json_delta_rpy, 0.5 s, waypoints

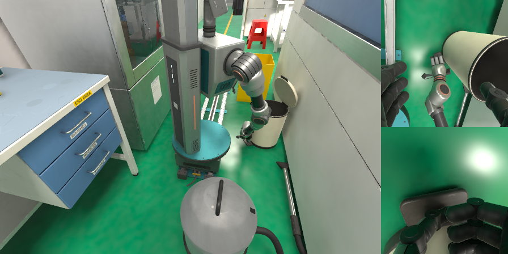R 453 -67 32, 36 15 -92, 24 94 24, 0, tips 0 3 144, 23 11 108, 0 11 108, -23 11 108. L 445 86 471, 21 -19 -96, 74 -61 28, 99, tips 0 59 145, 23 -58 147, 0 -58 147, -23 -58 147. Base. Camera -556 -813 1165, 39 67 -64, 85 -53 -4

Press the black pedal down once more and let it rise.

{"right": {"position": {"x": -1.1, "y": -3.1, "z": 15.5}, "rotation": {"roll": -0.5, "pitch": 0.2, "yaw": -0.1}, "grip": 0.10, "thumb": {"thumb_x": 0.0, "thumb_y": -22.5, "thumb_z": 8.5}, "index": {"index_x": 0.0, "index_y": 0.1, "index_z": -0.1}, "middle": {"middle_x": 0.0, "middle_y": 0.4, "middle_z": 0.5}, "ring": {"ring_x": 0.0, "ring_y": 0.1, "ring_z": -0.1}}, "left": {"position": {"x": 0.5, "y": 0.0, "z": -0.4}, "rotation": {"roll": 0.0, "pitch": 0.1, "yaw": 0.0}, "thumb": {"thumb_x": 0.0, "thumb_y": 0.3, "thumb_z": -0.1}, "index": {"index_x": 0.0, "index_y": -0.1, "index_z": 0.5}, "middle": {"middle_x": 0.0, "middle_y": -0.2, "middle_z": -0.5}, "ring": {"ring_x": 0.0, "ring_y": -0.2, "ring_z": 0.1}}, "base": {"forward": -0.1, "left": 0.1, "turn_left": 0.0}}
